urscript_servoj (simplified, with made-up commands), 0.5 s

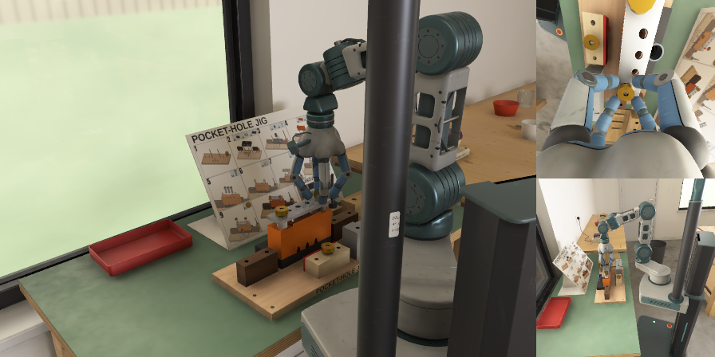R joints 29 -54 -11 126 1 65 39, 444 26 139, 0 0 -100, 97 -25 0, 37, tips 0 -28 158, 28 0 157, 0 28 157, -28 0 158. Torso joints 582. Base. Camera -545 454 609, 89 -27 -37, -31 -95 -4
servoj([0.5114, -0.9404, -0.1844, 2.1968, 0.0098, 1.1282, 0.6730])
rq_move(197)
set_thumb([0.000, -0.028, 0.158])
set_index([0.028, 0.000, 0.157])
set_middle([0.000, 0.028, 0.157])
set_ring([-0.028, 0.000, 0.158])
set_torso([0.582])
set_base([0.000, 0.000, 0.0000])

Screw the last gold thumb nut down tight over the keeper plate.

servoj([0.6132, -1.0677, -0.1260, 2.1392, -0.0040, 1.1304, -0.4827])
